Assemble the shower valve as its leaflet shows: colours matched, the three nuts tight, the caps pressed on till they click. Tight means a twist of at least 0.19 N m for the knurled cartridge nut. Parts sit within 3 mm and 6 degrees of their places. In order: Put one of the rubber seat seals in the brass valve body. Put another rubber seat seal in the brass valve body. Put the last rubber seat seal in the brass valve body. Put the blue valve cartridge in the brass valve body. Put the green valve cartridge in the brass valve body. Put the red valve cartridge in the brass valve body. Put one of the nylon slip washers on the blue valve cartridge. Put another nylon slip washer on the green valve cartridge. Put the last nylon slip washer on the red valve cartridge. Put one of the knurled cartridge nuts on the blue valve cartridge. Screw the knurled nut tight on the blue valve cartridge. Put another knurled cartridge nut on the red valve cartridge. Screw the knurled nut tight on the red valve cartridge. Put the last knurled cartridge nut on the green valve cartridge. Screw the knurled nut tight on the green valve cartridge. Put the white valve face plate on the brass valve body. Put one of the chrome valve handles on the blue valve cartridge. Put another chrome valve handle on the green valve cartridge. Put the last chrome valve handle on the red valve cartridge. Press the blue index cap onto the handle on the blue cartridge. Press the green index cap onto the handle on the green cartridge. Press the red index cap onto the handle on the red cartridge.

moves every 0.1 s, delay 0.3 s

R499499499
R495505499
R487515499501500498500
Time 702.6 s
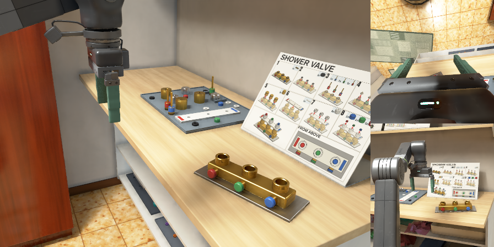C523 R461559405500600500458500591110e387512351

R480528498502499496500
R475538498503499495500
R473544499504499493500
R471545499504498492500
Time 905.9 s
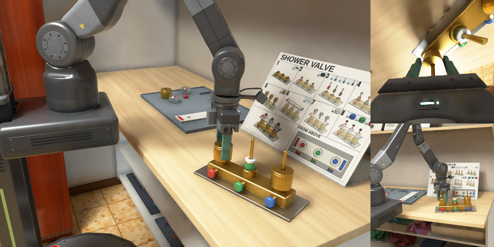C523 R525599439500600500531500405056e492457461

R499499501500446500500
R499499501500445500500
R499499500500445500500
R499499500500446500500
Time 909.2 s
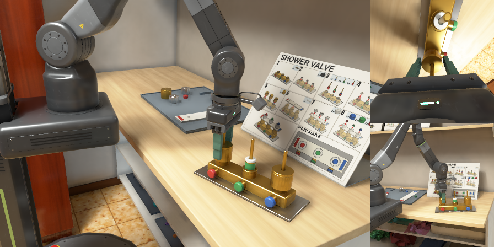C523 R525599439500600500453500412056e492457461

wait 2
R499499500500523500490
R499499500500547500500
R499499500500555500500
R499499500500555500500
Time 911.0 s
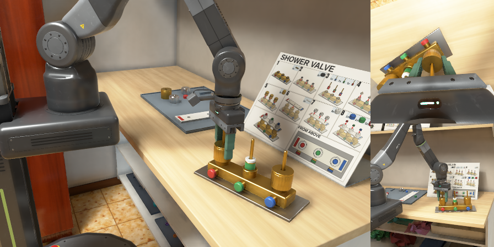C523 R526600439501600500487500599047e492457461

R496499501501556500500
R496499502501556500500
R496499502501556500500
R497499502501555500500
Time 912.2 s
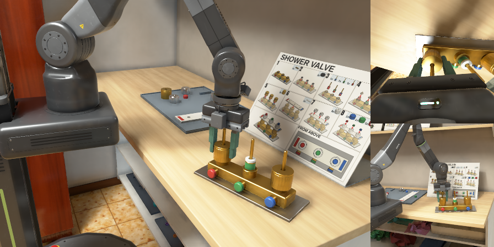C523 R525600439500600500569500428047e492457461

R499499502500522500509
R499499501500508500500
hold
hold
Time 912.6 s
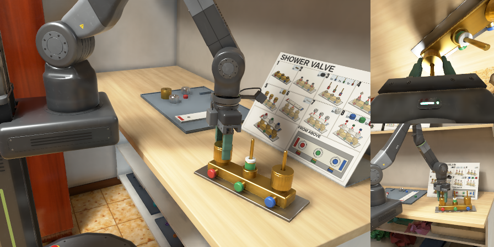C523 R525600439500600500512500401047e492457461

hold
R499499501500496500500
R499499501500477499500
R499499501500457499500
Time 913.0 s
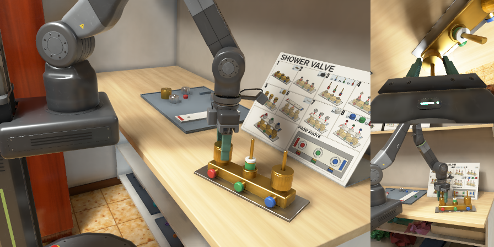C523 R525600439500600500509500400056e492457461

R498499500500448500500
R499499500500446500500
R499499500500446500500
R499499501500446500500
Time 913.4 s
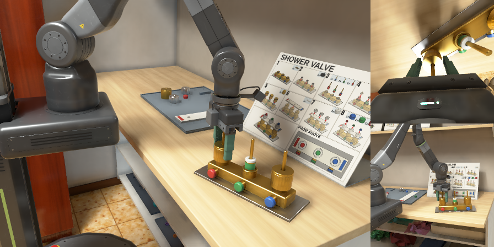C523 R525600439500600500550500413056e492457461

R499499501500445500500
R499499500500445500500
R499499500500446500500
R499500500500446500500
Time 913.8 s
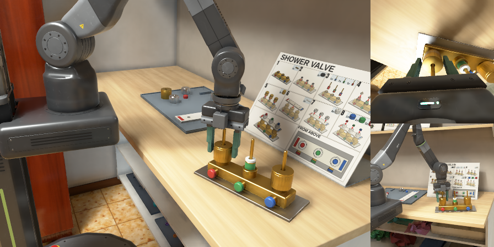C523 R525600439500600500599500487056e492457461

R498500501500446500500
R498499501500445500500
R499499501500445500500
R499499500500446500500
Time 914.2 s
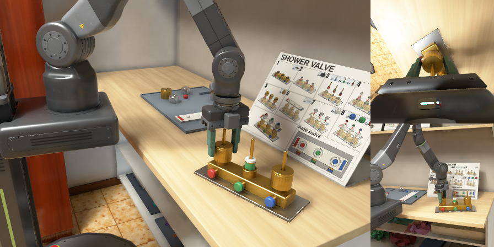C523 R525600439500600500584500554056e492457461

R499499500500446500500
R499499500500446499500
R499499501500446499500
R499499501500445500500
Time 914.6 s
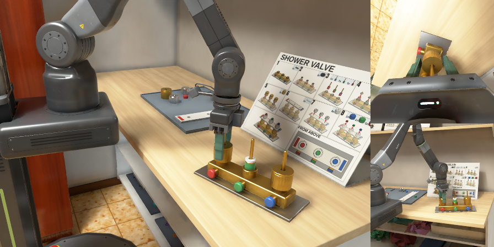C523 R525600439500600500508500600056e492457461

R499499500500445500500
R499499500500446500500
R498499500499446500500
R499499501499445499500
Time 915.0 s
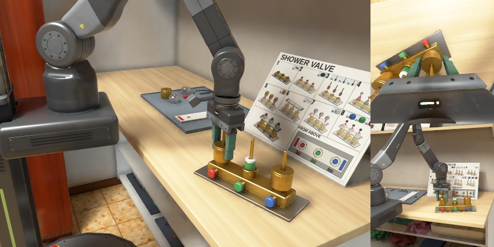C523 R525600439500600501440500580056e492457461

R499499501500446499500
R499499500500446500500
R499500500500446500500
R499500501500445500500
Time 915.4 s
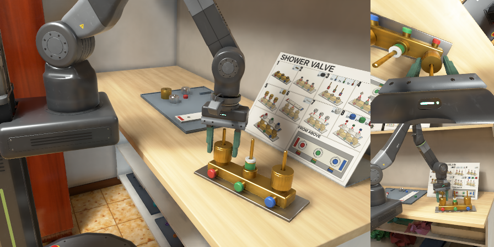C523 R525600439500600500401500511056e492457461

R499499501500445500500
R499499500500449500500
R499499500500469500500
R498499500500489500500
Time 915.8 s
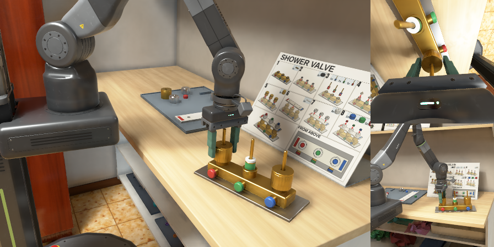C523 R525600439500600500431500428056e492457461

hold
R499499501500500499483
hold
hold
